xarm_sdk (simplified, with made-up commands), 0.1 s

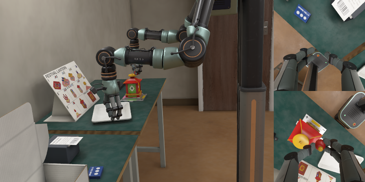R 522 -354 187, 0 0 -100, -65 76 0, 18, tips 0 -17 145, 12 18 146, -12 18 147. L 458 401 173, 0 0 -100, 68 -74 0, 26, tips 0 22 146, 12 -20 146, -12 -20 146. Base. Camera 93 1531 583, 22 -94 -26, -98 -20 -7
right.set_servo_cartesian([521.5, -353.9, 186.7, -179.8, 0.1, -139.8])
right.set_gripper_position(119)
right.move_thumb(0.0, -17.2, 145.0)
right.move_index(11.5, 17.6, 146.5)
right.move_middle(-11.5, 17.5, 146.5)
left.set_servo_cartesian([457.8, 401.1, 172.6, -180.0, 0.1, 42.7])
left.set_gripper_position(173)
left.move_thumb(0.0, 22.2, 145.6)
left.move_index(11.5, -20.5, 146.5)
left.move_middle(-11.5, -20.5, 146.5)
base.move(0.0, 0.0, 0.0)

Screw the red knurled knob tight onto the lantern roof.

right.set_servo_cartesian([549.2, -387.1, 209.6, -179.9, 0.1, -123.8])
right.set_gripper_position(18)
right.move_thumb(0.0, 3.3, 135.7)
right.move_index(11.5, 2.2, 140.1)
right.move_middle(-11.5, 0.7, 140.4)
left.set_servo_cartesian([457.7, 401.4, 172.5, -180.0, 0.1, 42.7])
left.set_gripper_position(176)
left.move_thumb(0.0, 22.5, 145.6)
left.move_index(11.5, -20.8, 146.6)
left.move_middle(-11.5, -20.8, 146.6)
base.move(-0.1, 0.1, 0.0)
